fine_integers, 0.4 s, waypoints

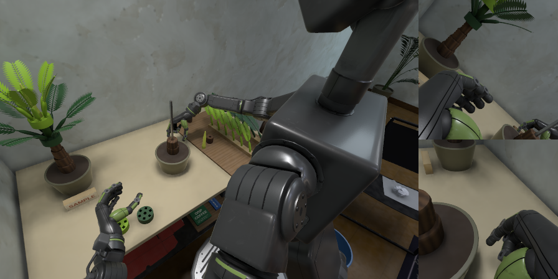R 555 -118 87, -28 42 -86, 83 56 0, 35, tips 15 12 124, 15 81 126, 6 44 74, -10 40 66, -22 39 60. L 395 254 207, 25 -97 -8, -97 -24 -2, 58, tips 15 -11 124, 21 -83 126, 4 -83 125, -13 -84 122, -28 -85 109. Base. Camera 28 416 745, 40 -64 -66, -80 -60 9
55477,-11828,8741,-12453,-23457,-3373,3497,1499,1238,12428,1538,8102,12562,626,4368,7403,-1015,3994,6633,-2166,3888,5955,39497,25389,20694,14487,-11472,13567,5760,1497,-1052,12444,2139,-8316,12552,421,-8307,12516,-1255,-8356,12163,-2771,-8516,10920,0,0,0

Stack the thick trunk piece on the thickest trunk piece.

55189,-11278,6659,-12678,-23652,-3281,3504,1508,1248,12430,1544,8149,12557,627,4369,7414,-1021,3990,6623,-2139,3884,5963,39468,25415,20702,14494,-11485,13561,5803,1512,-1048,12441,2162,-8324,12521,425,-8290,12513,-1236,-8357,12120,-2769,-8521,10918,1,-1,-1
